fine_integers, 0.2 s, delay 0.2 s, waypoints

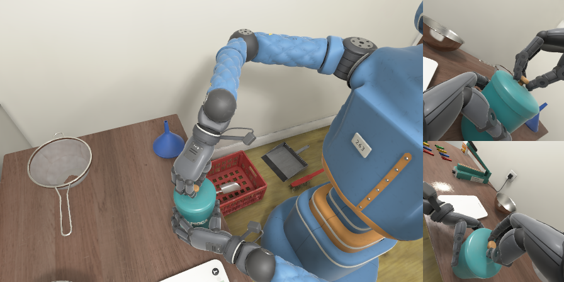R 640 -101 917, 0 -1 -100, 88 48 -1, 11, tips 15 31 123, 25 60 125, 6 57 125, -13 52 121. L 643 -87 828, -8 -96 -26, -100 9 0, 96, tips 17 14 122, 29 -101 124, 6 -101 124, -17 -98 121. Camera 749 224 1491, -27 -60 -76, -93 37 4
63972,-10111,91738,-15974,-27045,99,1073,1502,3127,12311,2466,5998,12490,560,5702,12452,-1302,5215,12134,64287,-8749,82761,13295,-14514,10190,9600,1676,1357,12160,2860,-10143,12447,560,-10090,12426,-1721,-9825,12071

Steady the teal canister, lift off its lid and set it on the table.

64009,-10120,92714,-17249,-26328,71,0,2410,7214,10221,2266,3390,11291,560,4291,11752,-1310,5206,12135,64174,-8833,82632,13310,-14461,10165,8422,1892,-3821,12382,2684,-7383,12700,560,-7840,12269,-1638,-9014,12159
